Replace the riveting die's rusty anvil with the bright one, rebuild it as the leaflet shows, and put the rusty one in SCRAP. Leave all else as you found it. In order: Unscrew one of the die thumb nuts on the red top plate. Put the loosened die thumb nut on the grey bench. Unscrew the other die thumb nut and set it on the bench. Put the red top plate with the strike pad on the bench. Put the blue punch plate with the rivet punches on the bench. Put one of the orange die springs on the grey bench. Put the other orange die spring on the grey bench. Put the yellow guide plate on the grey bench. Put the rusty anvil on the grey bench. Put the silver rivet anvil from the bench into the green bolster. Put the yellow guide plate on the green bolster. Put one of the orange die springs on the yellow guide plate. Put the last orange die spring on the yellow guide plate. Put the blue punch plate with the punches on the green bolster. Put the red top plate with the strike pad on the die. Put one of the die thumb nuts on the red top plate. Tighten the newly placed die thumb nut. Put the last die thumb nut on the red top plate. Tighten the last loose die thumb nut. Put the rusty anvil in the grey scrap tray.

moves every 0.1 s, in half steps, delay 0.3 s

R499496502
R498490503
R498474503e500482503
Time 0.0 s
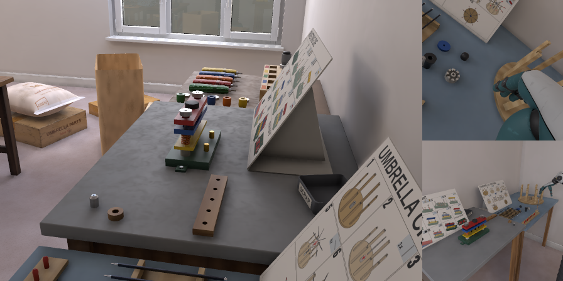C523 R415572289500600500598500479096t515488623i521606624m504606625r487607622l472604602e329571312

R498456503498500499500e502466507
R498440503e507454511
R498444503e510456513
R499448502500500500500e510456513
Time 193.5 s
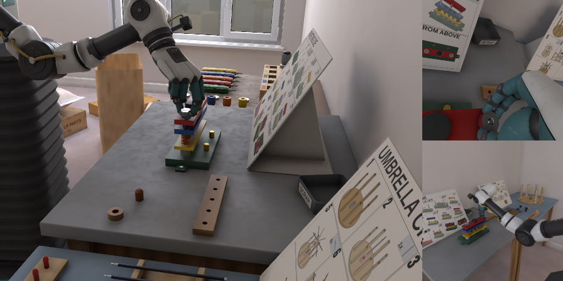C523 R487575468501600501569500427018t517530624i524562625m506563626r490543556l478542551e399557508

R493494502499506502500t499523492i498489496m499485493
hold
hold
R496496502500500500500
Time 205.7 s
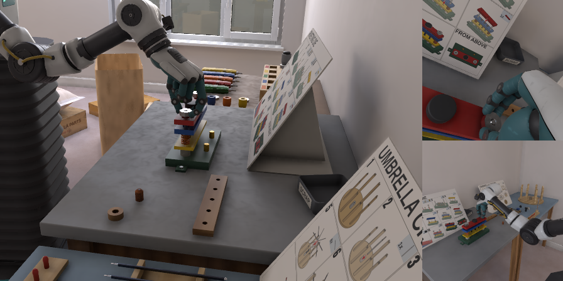C523 R487575469501600501593499462016t515531623i523560624m506566626r490543556l478542551e394559500

hold
R498496503
hold
Rt505524490i498492497m498483492
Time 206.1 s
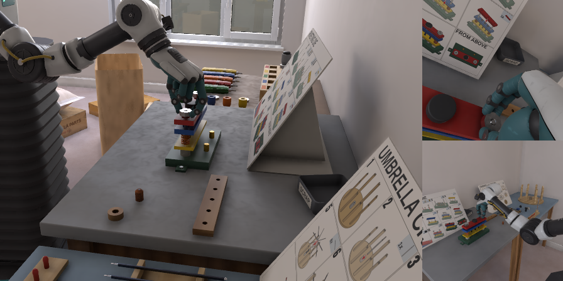C523 R487575469501600501593499463016t515531623i524560624m507566626r490543556l478542551e394558500

Rt502511497i499496499m499492497
Rt500499500i500501500m501500500
Rt501497500i500503500m501502500
Rt501496500i500505500m501504500
Rt501491500i500510500m500508499r500498502l500499501
Ri500509501m499507500r500498506l501498505
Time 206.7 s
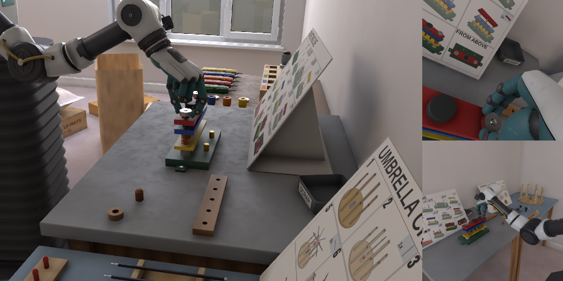C523 R487575469501600501593499463020t514530624i524562624m507567626r490543556l478542551e394558500

Rt500495501m499503500r500500505l500499504
Rm499499500r500500503l501498504
R497480500i500501500r500500502l501498503
R497460500t500503500i500498500m500497500r500499505l501499504
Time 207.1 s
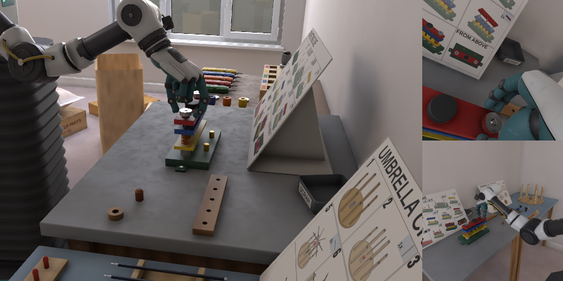C523 R487575469501600501593500462037t515521624i524572625m507575625r490541560l478540554e394559500

R487448474500498500500t500505499r500499504
R471454441499494502500t500502500i500499500
R457466412499488502500t500506499i500498500m500497499
R453480401500484500500t500499500i500499500m500499500
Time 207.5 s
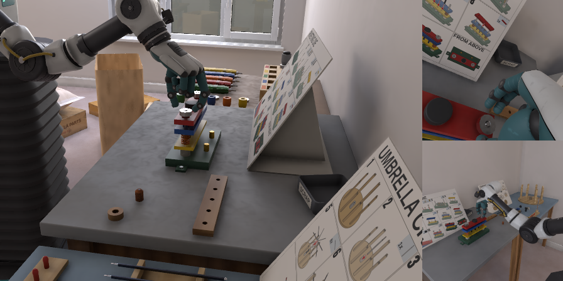C523 R487570469501600501593499463035t515522625i523572625m507572625r490540565l479538558e395557500

R452494400500482500500
R452504403498482499500
R456524408497484500500
R461546418499484502500
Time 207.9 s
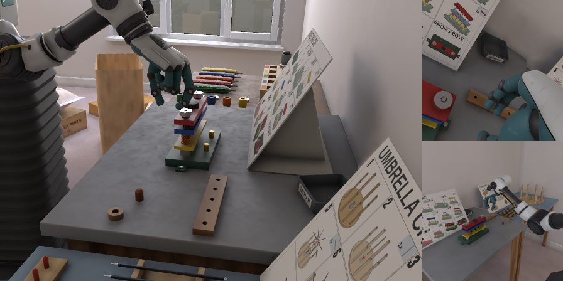C523 R479565450500600501596500471030t515525624i523570625m507570625r490540566l479539559e390552486

R467570435500488500500
R476586453
R483590473
R490578490
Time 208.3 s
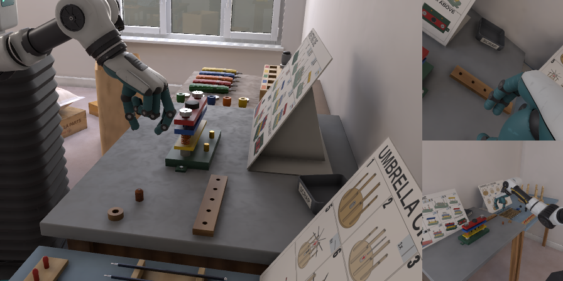C523 R470572431499600500599501483032t515523624i523570625m507570625r490540566l479539559e381548473

R496550499
hold
hold
R496494502
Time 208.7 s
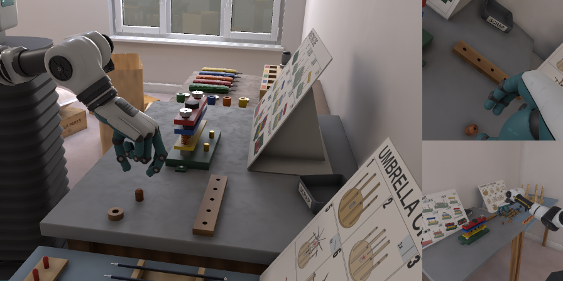C523 R468590426500600500599500484032t515523624i523570625m507570625r490540566l479539559e377550472

Rt500501500i500498500m500497500
R494508501t500502500i500499500m500498500
R493524499t500500501
R494538501t500502500i500499500m500498500
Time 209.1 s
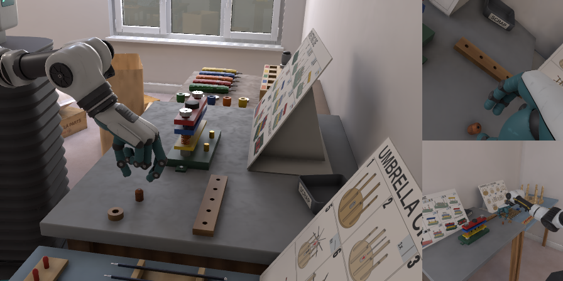C523 R467592425500600500599500484032t515523624i523570625m507570625r490540566l479539559e377551473

R496544502t500501500m500499500
R498532503t500504499i500498500m500498499
R498512503t500501500i500499500m499500500
hold
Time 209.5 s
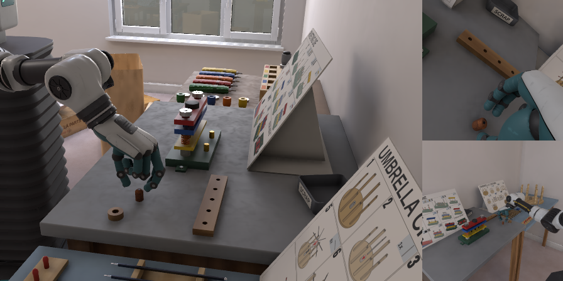C523 R467598425500600500599500484028t515525624i523568625m507568625r490540566l479539559e377552473

Rt500501500i500498500m500498500
Rt500504500i500495500m500495500
hold
Rt500504500i500495500m500495500
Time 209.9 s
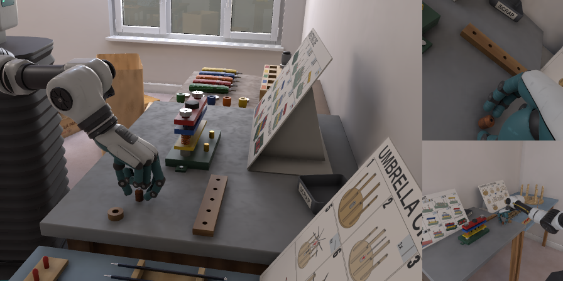C523 R467601425500600500599500484026t515526624i523567625m506567625r490540566l479539559e378553474

Rt500504500i500495500m500495500
Ri500495500m500495500
Rt500504500i500496500m500496500
Rt500501500i500499500m500499500
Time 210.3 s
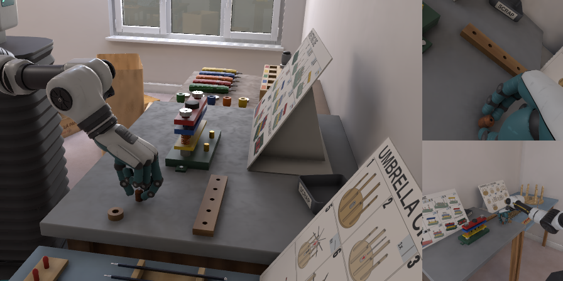C523 R467601425500600500599500484015t515531624i523561625m506561625r490540566l479539559e378553474

Rt500506499i500498499m500498499r500500499
Rt501511497i499495498m500496498r500500497l500500498
Rt501513496i499494498m500495497l501500497
Rt501511496r500500497
Rt501512496i499492498m500493497r500500497l501501497
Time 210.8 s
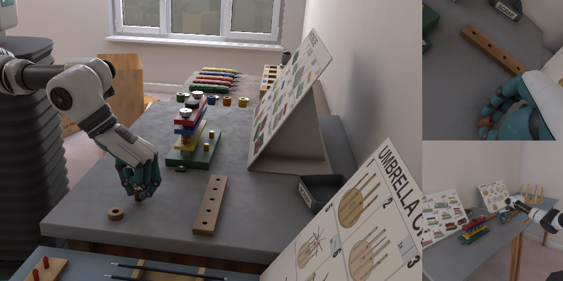C523 R467601425500600500599500484011t515532625i524558626m506558626r490540566l479539559e378553474

hold
Rr500500497l500500498
Ri498493497r500500497l500500498
R498468503
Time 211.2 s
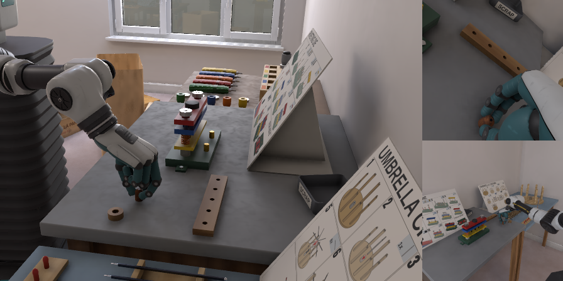C523 R467601425500600500599500484008t515535624i524558626m506557625r491540562l480539556e378553474

R498430503
R496404505r499501498l500501499
R494396508
R493396515
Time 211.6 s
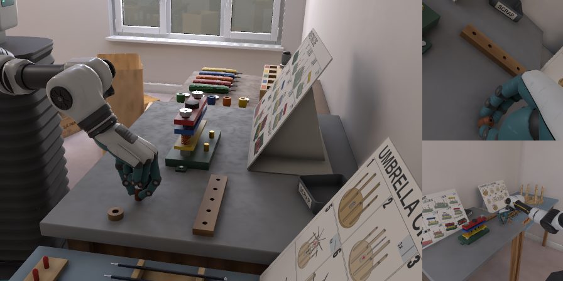C523 R467600425500600500599500484007t515534624i524557625m507557625r491540558l479540553e377553474

R491396524r500502499l500501499
R486406543500506500500
R478420562500514500500
R473446581502518501500
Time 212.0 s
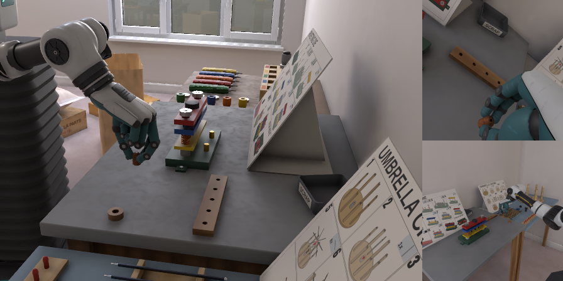C523 R466580426500600499599500484007t515534624i524557625m507557625r490541557l479541552e375549470

R470470592502520501500
R471490587502518501500
R477496574502514501500
R485498547500508500500
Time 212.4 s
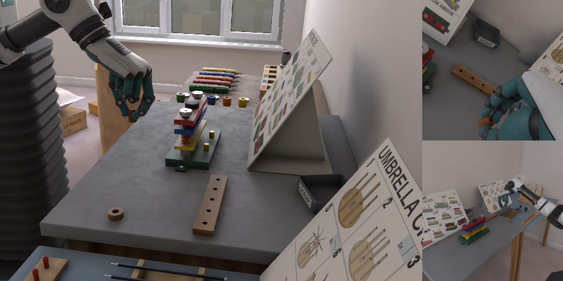C523 R464565436500600499598500478007t515534624i524557625m507557625r490542556l478541551e370549467

R493498522500504500500
hold
R499498502502500501500
hold
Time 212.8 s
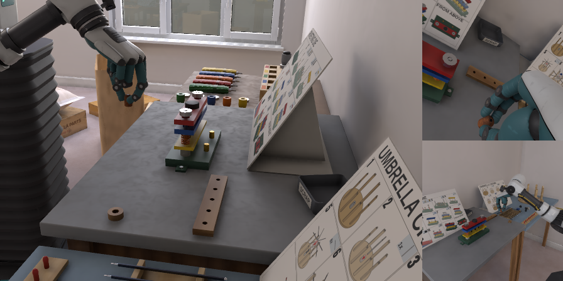C523 R459562453500600499594499466007t515534624i524557625m507557625r490542556l478541551e366554468

R499496502
R498492503
Re501502493
Re504510488
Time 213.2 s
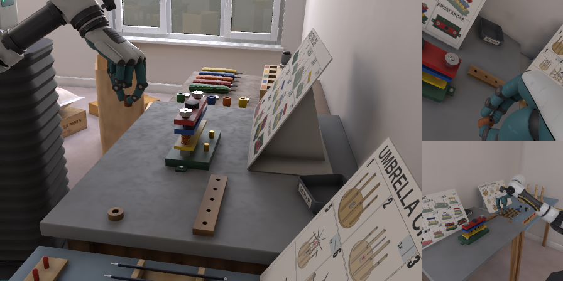C523 R458563453500600500594500466007t515534624i524557625m507557625r490542556l478541551e366555469

R499496502e508516486
Re510516485
R499492502e508514486
R498494503e508514486
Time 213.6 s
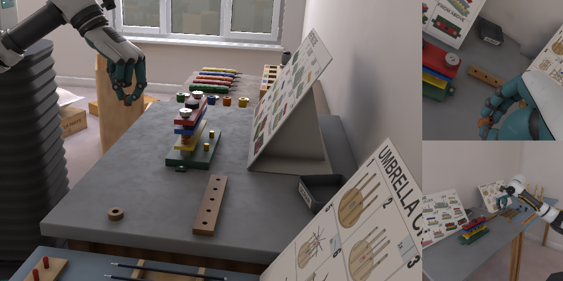C523 R458563453500600500594500466007t515534624i524557625m507557625r490542556l478541551e367556468

Rt502513496m499494498r500501499e509514489
R499496502
R499496502e501504496
hold
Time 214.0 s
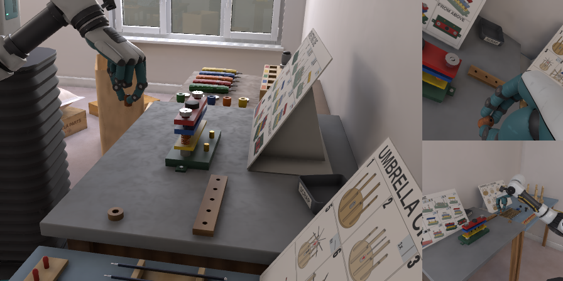C523 R458563453500600500594500466007t515534624i524557625m507557625r490542556l478541551e369560465

hold
hold
hold
B500496503
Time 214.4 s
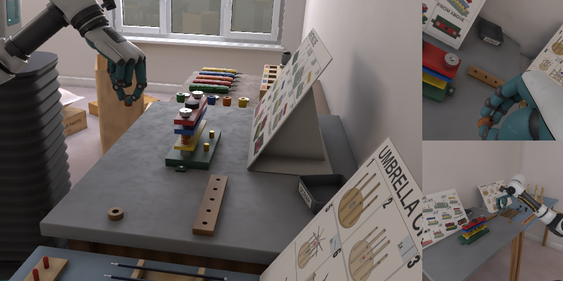C523 R458563453500600500594500466007t516534624i524557625m506556625r490543556l478541551e370561465

B500491507
B499485511
B499480514
B499475518
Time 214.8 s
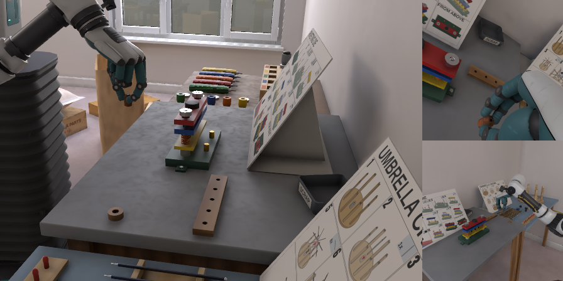C523 R459562453500600500594500466007t516534624i524557625m506556625r490543556l478541551e370561464

B499469522
B499465525
B500461528
B500458531
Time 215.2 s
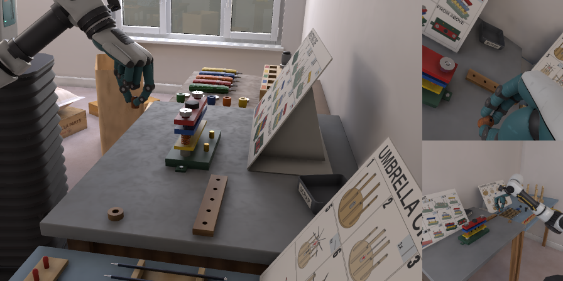C523 R463563450500600500595500470007t516534624i524557625m506556625r490543556l478541551e375561458

B499454534
B499451535
B499450536
B500448538
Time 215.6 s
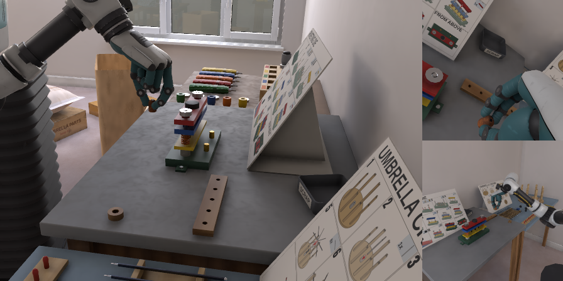C523 R472563446500600500597500477007t516534624i524557625m506556625r490543556l478541551e385561446

B500448538
B500447538
B499446539
B499448538
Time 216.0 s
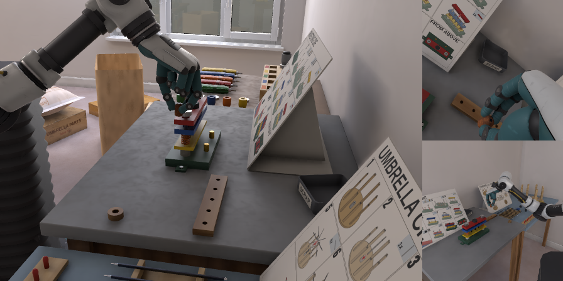C523 R487563440500600500599500489007t516534624i524557625m506556625r490543556l478541551e399561431

R497496500 B499450537
B500452535
B500454533
B499459530
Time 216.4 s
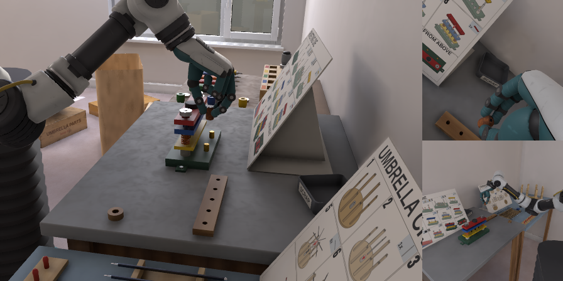C523 R502563437500600500600500500007t516534624i524557625m506556625r490543556l478541551e415561417

B499462528
B499465525
B499471521
B500476518
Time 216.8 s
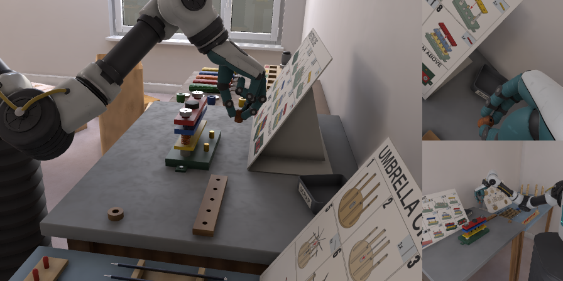C523 R516563435499600500599501510007t516534624i524557625m506556625r490543556l478541551e431561407

B500481514
B499486510
B499492506
hold
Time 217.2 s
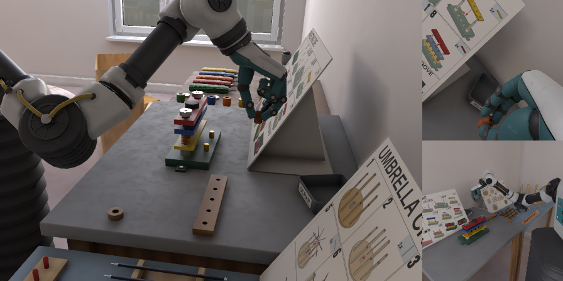C523 R523563435500600500599500516007t516534624i524557625m506556625r490543556l478541551e442561401

Rt500512496i498492497
hold
hold
hold
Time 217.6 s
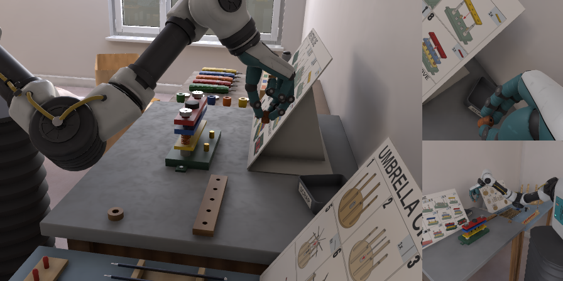C523 R527563435500600500598500519007t516534624i524557625m506556625r490543556l478541551e445561400

hold
hold
hold
R525510497
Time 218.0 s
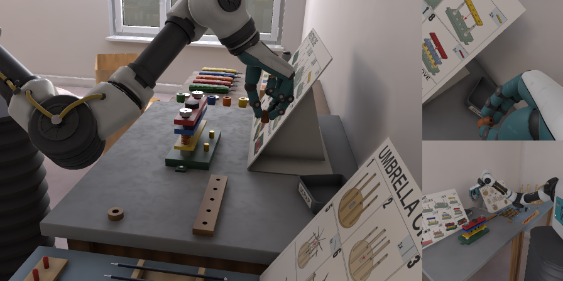C523 R527563435500600500598500519007t515534624i524557625m506556625r490543556l478541551e445561399

R557528492
R580542490
R590546487
R590548487500502497500
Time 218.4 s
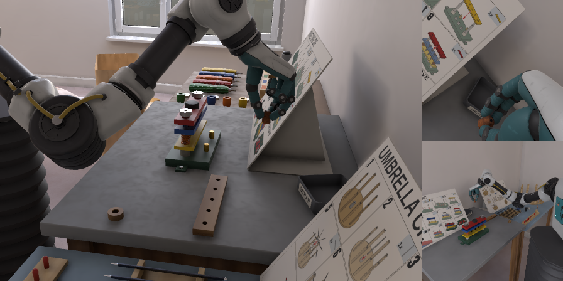C523 R529564434500600500598500519007t515534624i524557625m506556625r490543556l478541551e446562401

R586552489
R563568492
R539586496
R517590495
